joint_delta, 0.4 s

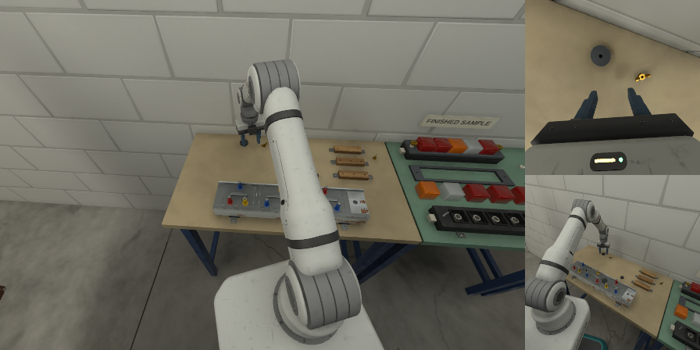R joints 1 54 76 0 50 -4, 712 -16 61, -1 0 -100, 6 -100 0, 55. Torso joints 572. Base. Head -15 52. Camera -3 130 747, 60 -17 -78, -27 -96 0

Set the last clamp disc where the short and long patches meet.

R485604314504578632500 B500500500 E500500
